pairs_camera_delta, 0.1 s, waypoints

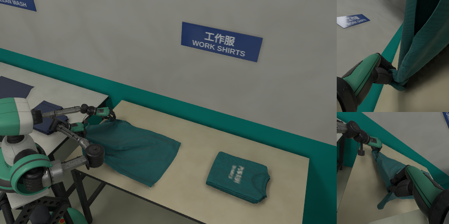R -546 145 1836, 9 69 72, 75 -52 41, 0, tips 14 42 124, 21 51 126, 3 49 127, -12 47 122, -28 49 109. L -408 56 2165, 52 48 70, -85 27 45, 0, tips 11 -45 123, 22 -49 125, 2 -52 128, -12 -47 122, -27 -49 109. Base. Camera 2336, 2 -76 -65

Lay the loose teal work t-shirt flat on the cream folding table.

R: position x=-32 y=+60 z=+51 rotation rx=-0.3 ry=+0.0 rz=+0.2 thumb thumb_x=+7 thumb_y=+39 thumb_z=-24 index index_x=-3 index_y=-26 index_z=-13 middle middle_x=+2 middle_y=-14 middle_z=-9 ring ring_x=+0 ring_y=+1 ring_z=-1 little little_x=+0 little_y=+0 little_z=+0 | L: position x=-15 y=+2 z=+28 rotation rx=-9.2 ry=-3.4 rz=+3.5 grip=+1 thumb thumb_x=+11 thumb_y=-38 thumb_z=-24 index index_x=-5 index_y=+24 index_z=-13 middle middle_x=+4 middle_y=+18 middle_z=-10 ring ring_x=+0 ring_y=-1 ring_z=+0 little little_x=+0 little_y=+0 little_z=+0 | base forward=+0 left=+0 turn_left=+0.0
